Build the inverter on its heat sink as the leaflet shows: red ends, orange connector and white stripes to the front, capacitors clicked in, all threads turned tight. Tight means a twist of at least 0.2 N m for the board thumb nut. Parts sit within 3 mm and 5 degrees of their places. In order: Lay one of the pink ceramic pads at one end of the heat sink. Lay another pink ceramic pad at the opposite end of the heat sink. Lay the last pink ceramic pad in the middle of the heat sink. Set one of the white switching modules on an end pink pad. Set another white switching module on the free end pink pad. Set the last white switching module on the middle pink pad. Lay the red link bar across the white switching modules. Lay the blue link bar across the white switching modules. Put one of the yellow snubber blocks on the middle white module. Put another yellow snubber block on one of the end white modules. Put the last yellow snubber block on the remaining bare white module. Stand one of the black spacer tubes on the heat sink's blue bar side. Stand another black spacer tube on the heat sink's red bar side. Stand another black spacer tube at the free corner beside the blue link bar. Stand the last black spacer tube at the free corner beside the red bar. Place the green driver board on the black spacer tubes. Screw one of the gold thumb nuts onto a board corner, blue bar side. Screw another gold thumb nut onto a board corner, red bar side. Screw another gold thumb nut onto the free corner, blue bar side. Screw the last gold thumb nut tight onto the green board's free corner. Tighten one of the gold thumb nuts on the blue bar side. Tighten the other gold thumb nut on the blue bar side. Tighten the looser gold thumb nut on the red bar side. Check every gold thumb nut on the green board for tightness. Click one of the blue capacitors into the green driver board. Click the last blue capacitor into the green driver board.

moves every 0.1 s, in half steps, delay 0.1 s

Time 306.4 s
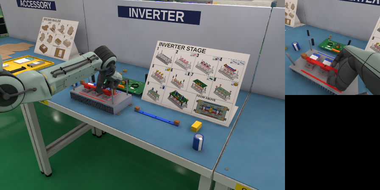C527 R453610474460590516548506588007t522536629i524570632m508554576r487551567e408559373

R504450498t500495500i499508499m500499507r500498507
R527438487500502500500t500496500m500500507r500499507
R556440472499502498500t500499500m500500507r500499507
R580458459501502497500t500502500m500500506r500499505
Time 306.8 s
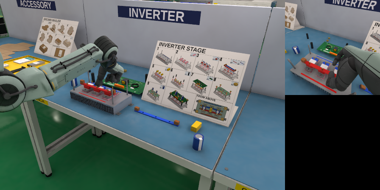C527 R459597472461590517549505587014t522532629i523578631m508553584r487549576e410558374

R598482450501502497500m500499505r500499504
R606494447501502497500
R606498447500502496500
R604500448498502496500
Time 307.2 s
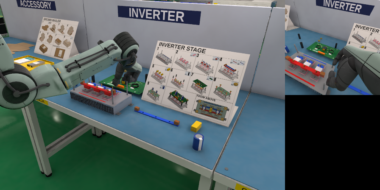C527 R482595460463591519551503586012t522534629i523579631m508552589r487548579e420557375

R603502446498504496500
R603508446500504496500
R602516449500502496500
R598532450499502494500
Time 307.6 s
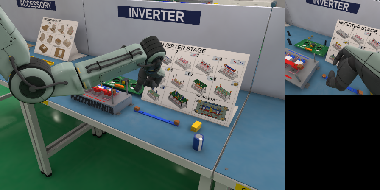C527 R505597448465592520553502585012t522534629i523579631m508552589r487548579e434552376

R589550455499504494500
R566566466
R541572479
R520566491
